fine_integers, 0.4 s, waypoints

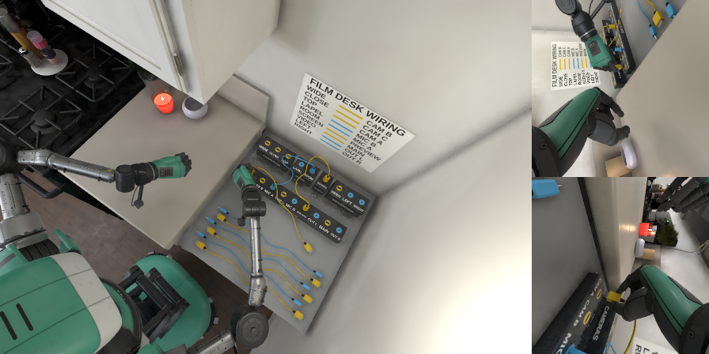R 716 8 78, 78 12 -61, -15 99 0, 6, tips 17 32 124, 16 62 125, 7 45 63, -10 43 56, -22 42 51. L 557 198 134, 60 44 -67, -58 81 1, 10, tips 15 -29 124, 15 -64 125, 7 -44 74, -10 -40 66, -21 -39 60. Base. Camera 415 -231 1028, 32 18 -93, 67 -74 8
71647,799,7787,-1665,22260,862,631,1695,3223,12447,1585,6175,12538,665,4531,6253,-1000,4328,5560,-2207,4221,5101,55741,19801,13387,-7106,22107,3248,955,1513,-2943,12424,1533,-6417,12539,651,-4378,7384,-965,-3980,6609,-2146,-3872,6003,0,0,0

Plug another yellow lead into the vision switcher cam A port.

71700,831,7301,-1882,22145,871,0,1798,4721,11954,1746,4751,12020,661,4540,6256,-1011,4347,5540,-2171,4228,5112,55729,19815,13396,-7108,22103,3249,939,1512,-2952,12424,1440,-6412,12502,641,-4314,7370,-970,-3996,6534,-2129,-3871,6009,-7,10,1
